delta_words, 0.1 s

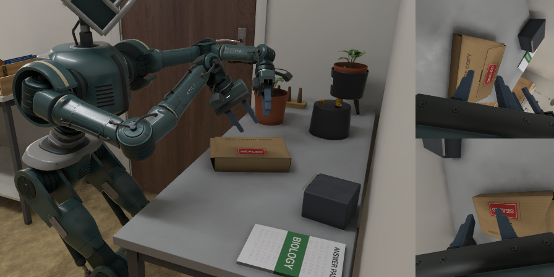R 120 408 1111, 57 82 -1, -82 57 0, 40. L 202 421 1280, 1 76 -65, -1 -65 -76, 40. Base. Camera 569, 0 38 92, 100 -1 0

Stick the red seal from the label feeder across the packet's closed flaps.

done
